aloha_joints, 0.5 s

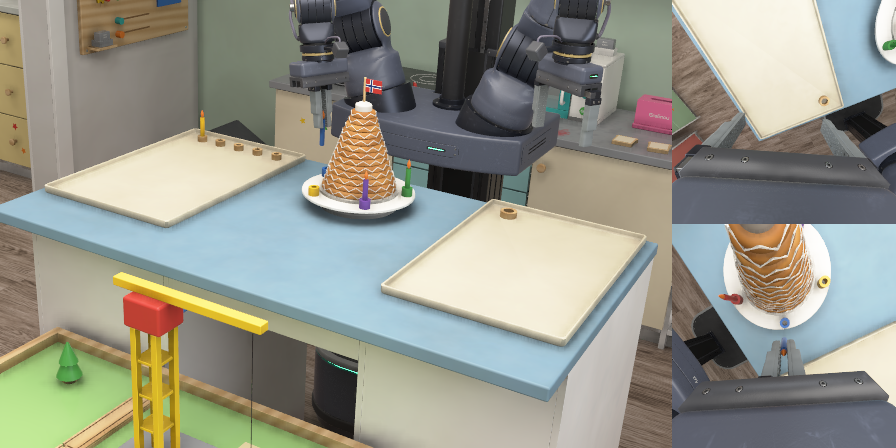R joints -11 27 9 111 -22 44 -32, 420 -83 137, 7 16 -98, 92 -40 0, 9. L joints 9 15 -11 90 -17 69 -44, 432 400 218, 0 0 -100, -50 -87 0, 110. Torso joints 461. Base. Camera 2039 865 704, -80 -45 -39, -50 86 5
[0.164, 0.265, -0.187, 1.568, -0.301, 1.205, -0.773, 1.00, -0.194, 0.470, 0.153, 1.938, -0.390, 0.775, -0.554, 0.08, 0.461, 0.000, 0.000, 0.000]

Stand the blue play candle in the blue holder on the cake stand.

[0.165, 0.264, -0.187, 1.568, -0.300, 1.205, -0.774, 1.00, -0.215, 0.580, 0.151, 1.895, -0.424, 0.723, -0.561, 0.06, 0.461, 0.000, 0.000, 0.000]
